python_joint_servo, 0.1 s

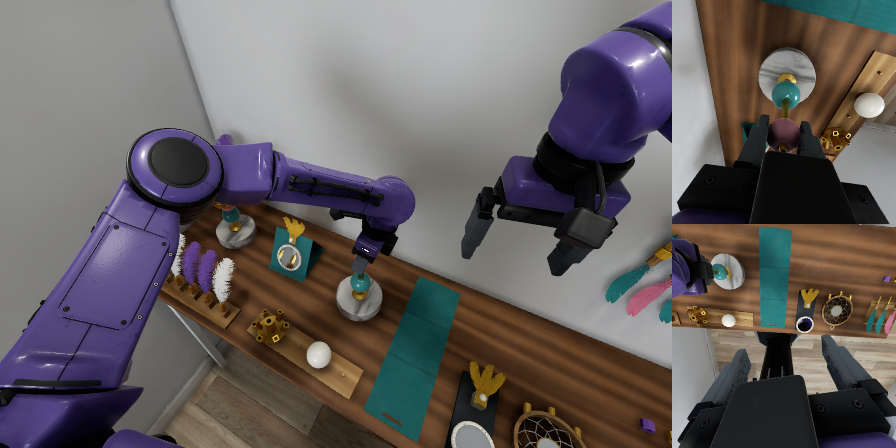R joints 150 39 60 110 100 108 -157, 401 -139 447, 0 0 -100, 0 -100 0, 94. L joints 111 9 53 81 -45 -84 -18, 539 59 183, 4 18 -98, -97 24 0, 39. Torso joints 825. Base. Camera 127 19 741, 67 17 -73, 24 -97 0
right.servo_j([2.617, 0.685, 1.044, 1.915, 1.750, 1.886, -2.738])
right.gripper.move(0.094)
left.servo_j([1.934, 0.149, 0.926, 1.406, -0.783, -1.464, -0.322])
left.gripper.move(0.039)
torso.move(0.825)
base.move(0.000, 0.000, 0.000)

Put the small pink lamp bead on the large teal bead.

right.servo_j([2.617, 0.683, 1.045, 1.912, 1.751, 1.888, -2.740])
left.servo_j([1.905, 0.014, 0.854, 1.338, -0.814, -1.534, -0.222])
left.gripper.move(0.035)
torso.move(0.824)
